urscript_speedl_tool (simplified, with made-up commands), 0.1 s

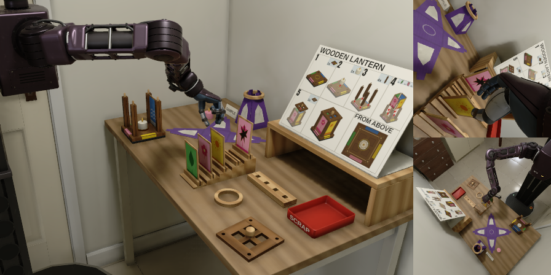R 26 528 1247, 17 94 -30, 87 0 50, 26, tips 12 20 104, 20 59 105, 5 59 105, -9 34 55, -18 32 50. Base. Camera 1512, 1 42 91, 100 -1 0

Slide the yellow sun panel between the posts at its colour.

speedl(in_tool([-0.061, 0.007, 0.027, 0.00, 0.00, 0.00]), a=5)
rq_move(171)
set_thumb([0.000, 0.000, 0.000])
set_index([0.000, 0.000, 0.000])
set_middle([0.000, 0.000, 0.000])
set_ring([0.000, 0.000, 0.000])
set_little([0.000, 0.000, 0.000])
set_base([0.000, 0.000, 0.00])
